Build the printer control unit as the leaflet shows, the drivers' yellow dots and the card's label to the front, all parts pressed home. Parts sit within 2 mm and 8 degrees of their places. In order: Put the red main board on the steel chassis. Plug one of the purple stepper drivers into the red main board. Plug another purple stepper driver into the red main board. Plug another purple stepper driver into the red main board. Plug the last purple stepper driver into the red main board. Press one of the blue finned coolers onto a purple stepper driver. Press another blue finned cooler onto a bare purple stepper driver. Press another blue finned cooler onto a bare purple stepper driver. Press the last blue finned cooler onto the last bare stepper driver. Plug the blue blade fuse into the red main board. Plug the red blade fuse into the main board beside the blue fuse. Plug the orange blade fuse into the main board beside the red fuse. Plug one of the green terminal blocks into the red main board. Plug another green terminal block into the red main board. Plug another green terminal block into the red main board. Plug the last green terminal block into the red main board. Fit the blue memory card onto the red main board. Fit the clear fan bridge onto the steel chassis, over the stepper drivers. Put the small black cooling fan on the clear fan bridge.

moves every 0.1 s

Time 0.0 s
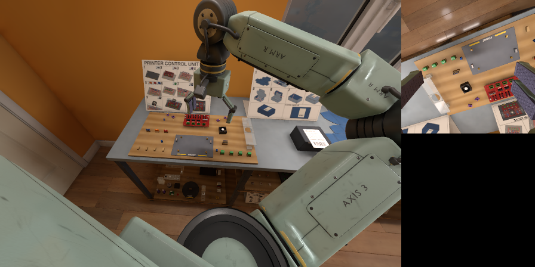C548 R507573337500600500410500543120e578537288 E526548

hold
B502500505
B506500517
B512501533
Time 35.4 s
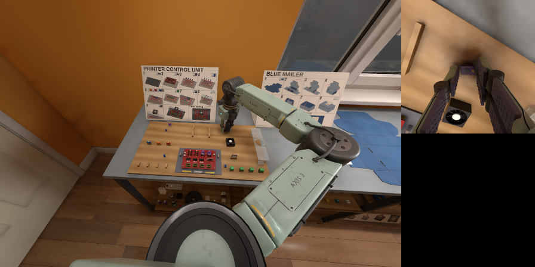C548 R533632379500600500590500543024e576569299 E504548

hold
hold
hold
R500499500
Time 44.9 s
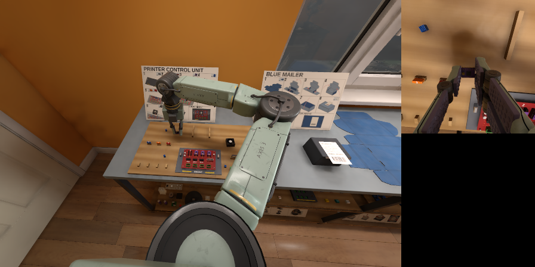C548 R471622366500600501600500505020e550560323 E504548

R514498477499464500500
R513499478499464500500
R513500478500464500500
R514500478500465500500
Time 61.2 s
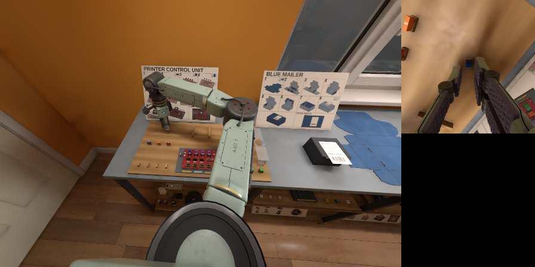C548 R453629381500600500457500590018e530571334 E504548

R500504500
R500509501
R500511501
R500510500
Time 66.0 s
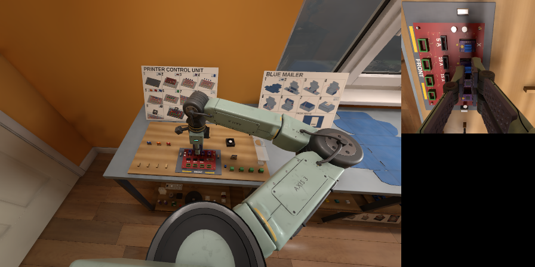C548 R496626340500600500506500600008e576570298 E504548

R500501500500500500507
hold
hold
R500499500
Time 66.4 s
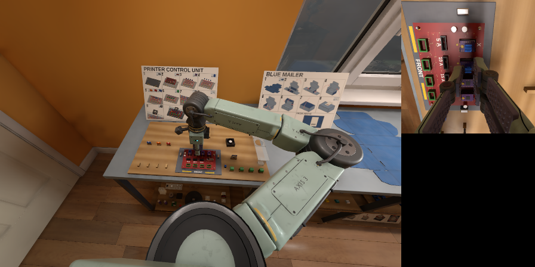C548 R496626340500600500506500600015e576570298 E504548

R501492500
R505484502500502500500
R517481509500507500500
R531481517500512500503
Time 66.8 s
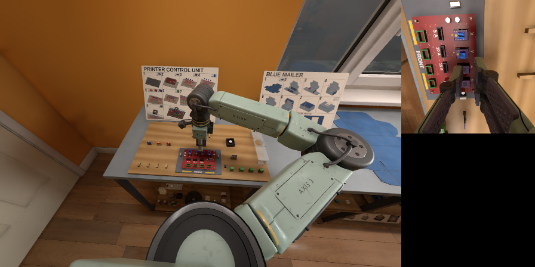C548 R502620343500600500513499599015e578567296 E504548

R538484521500514500503
R541487522500515500503
R542489522500516500500
R542490522500516500500
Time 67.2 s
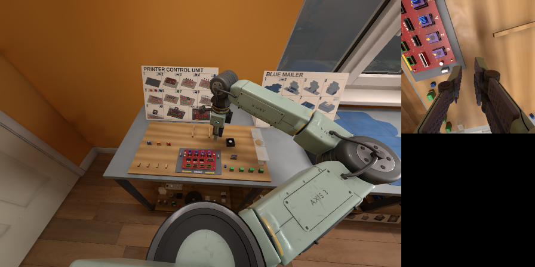C548 R518614351500600500533500594018e582564288 E504548

R542492523500516500500
R543494523500516499500
R544495523500517499500
R543497522500517499500e501501498
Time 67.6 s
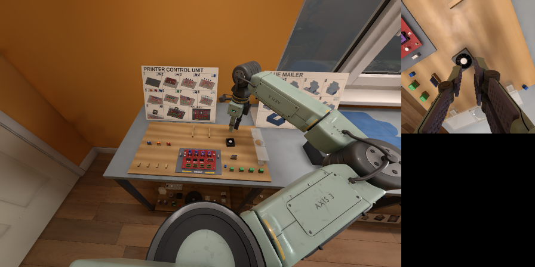C548 R537611362499600499556501583018e583563285 E504548

R543499523501516499500
R543501524501516499500
R542504523500516499500
R543508523500517499500
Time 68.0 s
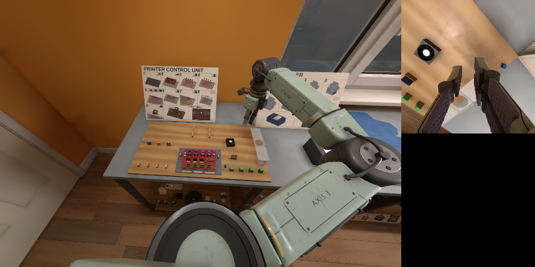C548 R558612373500600499577501564018e582563287 E504548

R541514523501516499500
R539520521501515499500
R531527517501512499500
R521530512501508499500
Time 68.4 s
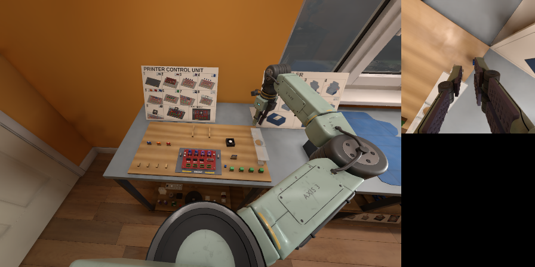C548 R574621381500600499588501547018e580567291 E504548

R511526507501504499500
R503518503
R500510501501501500500
hold
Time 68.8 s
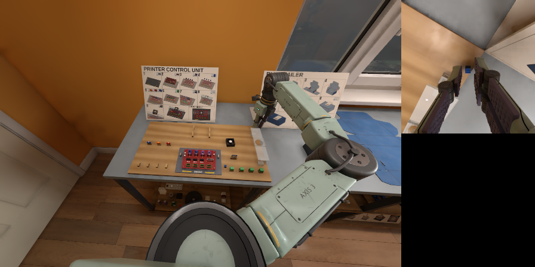C548 R576628382500600500590500544018e580571292 E504548

hold
hold
R499504501
R499509501
R500511500
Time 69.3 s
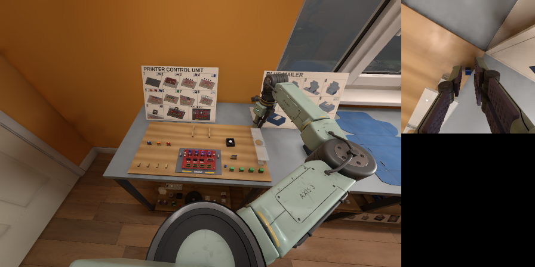C548 R575630382500600500590500544018e580572292 E504548

R500510500500500500482
R500506500
hold
hold
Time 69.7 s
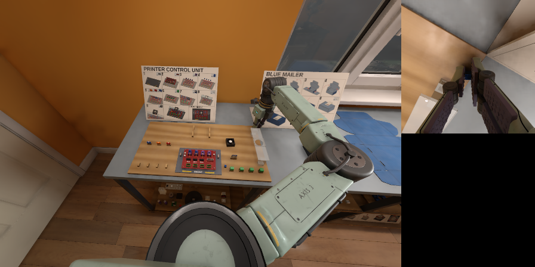C548 R575633382500600500590500544009e581574292 E504548

hold
hold
R500498500
R500491500
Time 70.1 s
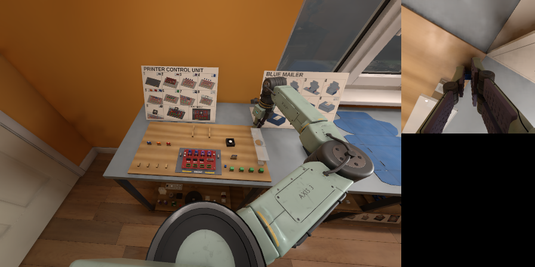C548 R575632382500600500590500544008e581574292 E504548

R499481499
R497468497500498500500
R491461494500496500500
R477469486499490500500
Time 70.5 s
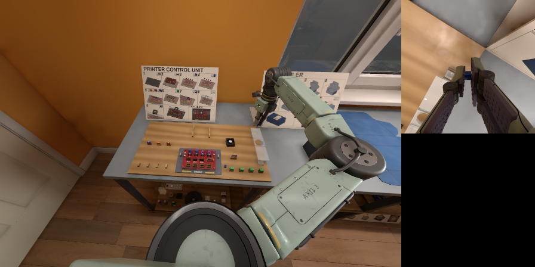C548 R573620381500600501588500547008e581567291 E504548

R465484478499484500500
R459493474499481500500
R457497472499481500500e507503485
R458499473499481501500
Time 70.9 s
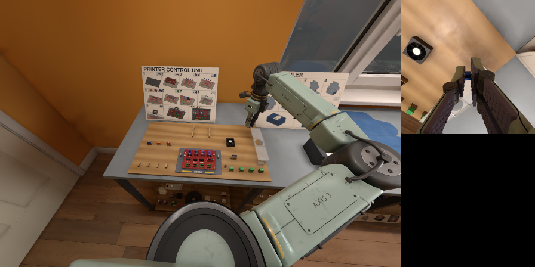C548 R557615370501600501573499568008e583565285 E504548

R457502473499480501500
R456503472499480501500
R456503472499481501500
R457504473499481501500
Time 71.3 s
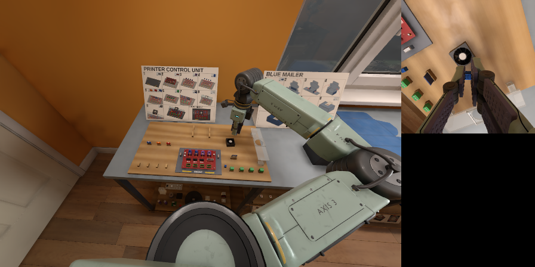C548 R538615358501600501550499587008e585566282 E504548

R457506473499481501500
R457507473500481501500
R457509473500481501500
R461510476499483501500
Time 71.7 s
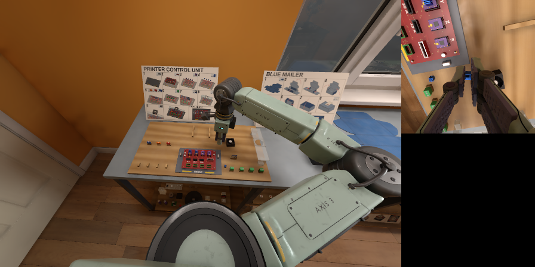C548 R519618346501600501522499597008e584567284 E504548

R468511480499486501500
R477511486499490501500
R486510492500494500500
R494506497500497500500
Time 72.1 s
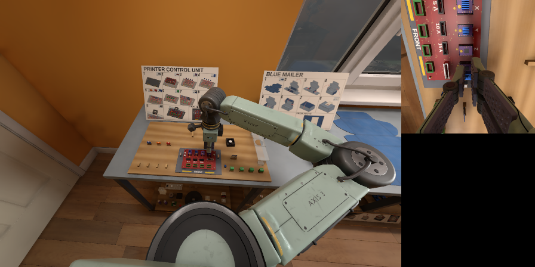C548 R508623339500600500507500600008e582569288 E504548

hold
hold
R500501500
R500503500500499500500
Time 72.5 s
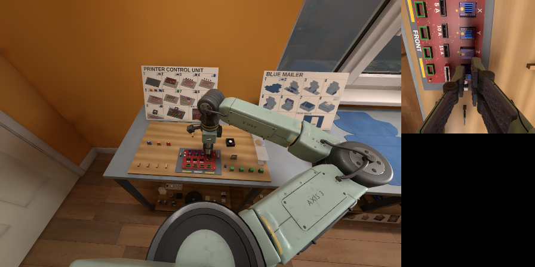C548 R508624339500600500505500600008e582569288 E504548

R500506500500498500500
R500507500
R500507500
R500508500
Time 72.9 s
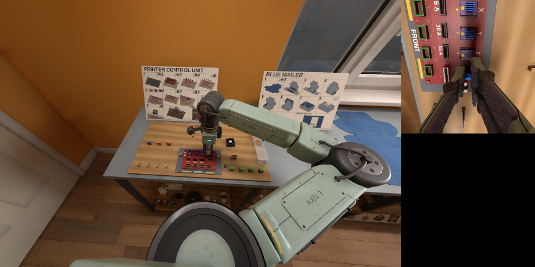C548 R508626339500600500504500600008e582570289 E504548

R500508500
R500508500
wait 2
R500503500
R500499500
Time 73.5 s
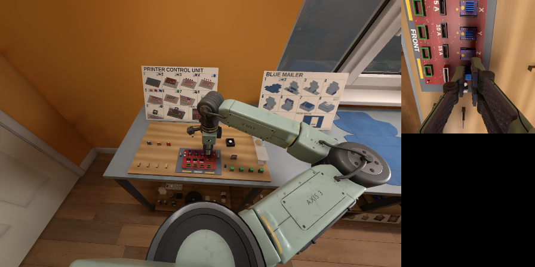C548 R508625339500600500504500600008e582570288 E504548

hold
hold
R500499500
hold
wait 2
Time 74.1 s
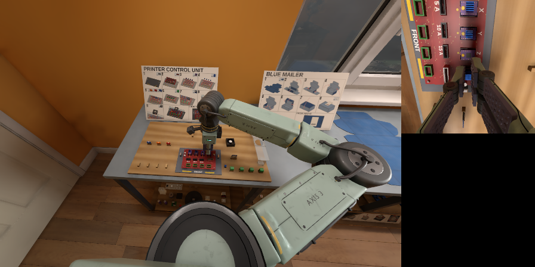C548 R508625339500600500504500600008e582570288 E504548

R500501500
R500501500500500500510
R500501500500500500507
hold
